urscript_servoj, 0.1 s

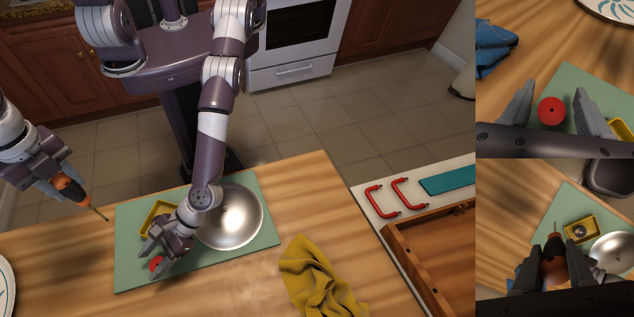R joints 32 13 25 97 0 44 -60, 382 -390 278, 0 0 -100, -48 88 0, 32. L joints -38 98 0 29 81 34 74, 520 -333 68, 14 -81 -57, -99 -16 0, 54. Torso joints 768. Base. Camera 768 -190 693, -54 24 -81, 47 88 -5
servoj([0.5569, 0.2212, 0.4390, 1.6987, -0.0001, 0.7759, -1.0534]) # right
rq_move(167) # right
servoj([-0.6716, 1.7154, -0.0082, 0.5090, 1.4061, 0.5883, 1.2868]) # left
rq_move(109) # left
set_torso([0.768])
set_base([0.000, 0.000, 0.0000])

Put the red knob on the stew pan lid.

rq_move(255) # right
servoj([-0.6707, 1.6982, 0.0119, 0.5187, 1.4247, 0.5870, 1.2642]) # left
set_base([0.000, 0.000, -0.0001])
